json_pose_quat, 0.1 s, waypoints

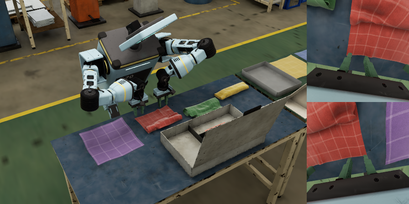R 333 -90 37, 0 1 -100, 0 -100 -1, 34. L 332 84 35, 0 1 -100, -1 -100 -1, 36. Base. Camera 1678 -792 1272, -68 41 -61, 52 85 -1
{"right": {"position": [0.333, -0.090, 0.037], "rotation": [0.003, -1.000, -0.002, 0.001], "gripper": 0.034}, "left": {"position": [0.332, 0.084, 0.035], "rotation": [0.005, -1.000, 0.007, -0.002], "gripper": 0.036}, "base": [0.000, 0.000, 0.000]}

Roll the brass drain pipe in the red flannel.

{"right": {"position": [0.334, -0.088, 0.024]}, "left": {"position": [0.330, 0.086, 0.023]}}
